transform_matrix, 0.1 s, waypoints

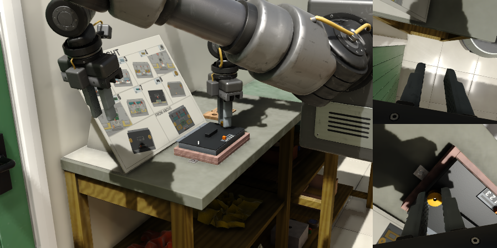R 434 -65 49, 0 0 -100, -84 54 0, 19. L 473 329 186, 2 -26 -97, -100 -5 0, 27. Base. Camera -169 944 486, 55 -76 -35, -82 -58 -3
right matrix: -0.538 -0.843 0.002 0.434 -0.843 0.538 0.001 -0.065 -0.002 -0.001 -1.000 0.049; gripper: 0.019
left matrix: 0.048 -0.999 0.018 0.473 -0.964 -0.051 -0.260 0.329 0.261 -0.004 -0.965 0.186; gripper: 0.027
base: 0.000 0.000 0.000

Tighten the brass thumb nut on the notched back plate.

right matrix: -0.672 -0.740 0.002 0.434 -0.740 0.672 0.000 -0.066 -0.002 -0.001 -1.000 0.050; gripper: 0.009
left matrix: 0.058 -0.998 0.020 0.474 -0.964 -0.061 -0.259 0.329 0.259 -0.004 -0.966 0.186
base: 0.001 0.000 0.001
